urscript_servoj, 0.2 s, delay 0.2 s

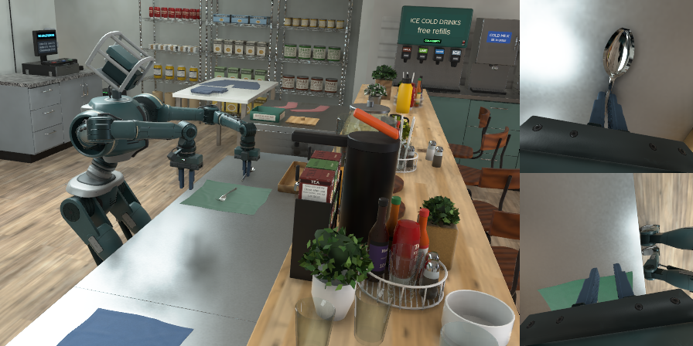R joints 118 51 -114 107 -74 83 -38, 440 -233 111, 0 1 -100, -100 1 0, 26. L joints 83 45 -86 84 84 -89 130, 527 260 14, 0 2 -100, 100 0 0, 7. Torso joints 324. Base. Camera 1119 -1814 749, -23 92 -32, 96 26 4
servoj([2.0567, 0.8818, -1.9948, 1.8658, -1.2843, 1.4496, -0.6646]) # right
rq_move(195) # right
servoj([1.4453, 0.7778, -1.4973, 1.4706, 1.4703, -1.5576, 2.2659]) # left
rq_move(239) # left
set_torso([0.324])
set_base([0.000, 0.000, 0.0000])

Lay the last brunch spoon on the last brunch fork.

servoj([2.0278, 0.9232, -2.0165, 1.9206, -1.3324, 1.4124, -0.6312]) # right
servoj([1.4960, 0.7672, -1.4694, 1.4776, 1.5048, -1.6308, 2.1938]) # left
rq_move(254) # left
set_base([0.000, 0.000, 0.0003])
